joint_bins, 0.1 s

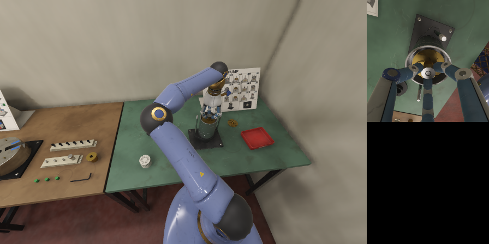R joints -43 63 -95 98 63 90 136, 513 -76 1080, 1 0 -100, -98 22 -1, 23, tips 0 -18 148, 17 10 148, -17 10 148. Torso joints 595. Base. Head -9 49. Camera 17 140 1617, 65 -10 -75, -15 -99 0

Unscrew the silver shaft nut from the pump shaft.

128 128 128 128 128 128 128 13 128 134 125 121 124 124 135 124 124 128 128 128 128 128 128
